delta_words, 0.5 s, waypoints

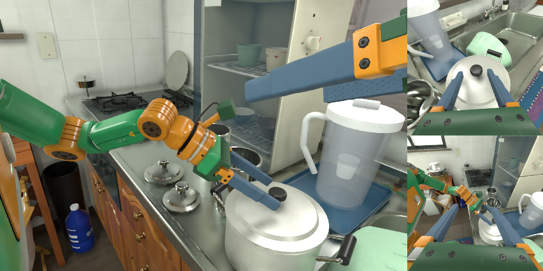R 87 55 215, -40 40 82, 91 10 39, 80. L 121 272 360, 83 55 -5, -6 0 -100, 58. Camera 1265, 1 42 91, 100 -2 0

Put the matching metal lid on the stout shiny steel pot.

R left 1 away 1 tipaway 0 L left 153 down 4 away 124 ccw 25 tipleft 1
